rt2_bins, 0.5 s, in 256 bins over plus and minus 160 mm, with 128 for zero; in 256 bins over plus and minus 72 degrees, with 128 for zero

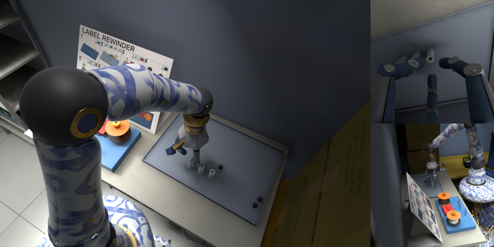R 374 -188 98, 0 1 -100, 93 36 1, 28, tips 0 -23 146, 19 11 146, -19 11 146. Camera -12 -192 756, 61 5 -79, 12 -99 4

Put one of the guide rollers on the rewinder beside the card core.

0 128 124 114 128 128 128 204 128 128 128 128 128 128 128 128 128
